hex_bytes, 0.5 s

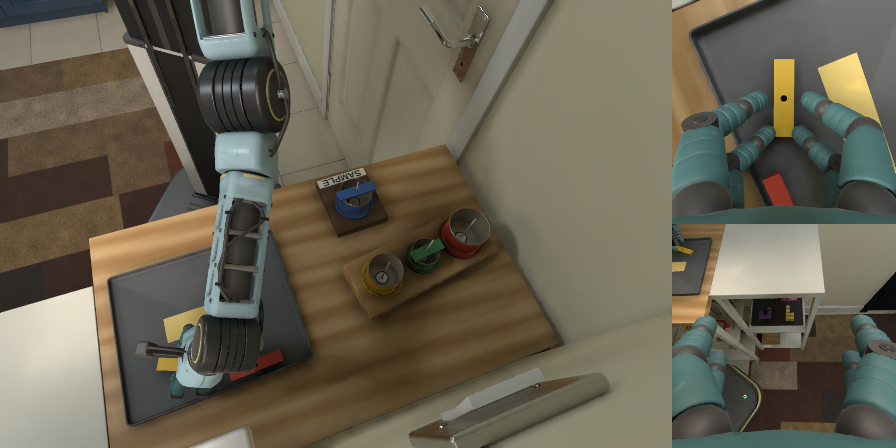R -732 486 365, 30 65 -70, -93 5 -35, 112, tips 19 -66 131, 19 66 131, -19 66 131, -19 -66 131. L -194 700 89, -42 91 1, 3 0 100, 28, tips 19 22 131, 19 -22 131, -19 -16 133, -19 16 133. Base. Camera 734, 6 89 45, 100 -6 0

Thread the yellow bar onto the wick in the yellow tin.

8007FB7FD80080080000080080080080080080080080080080080080061B9BF3E68A08206A2C07800800800800800800800800800800800800800800800
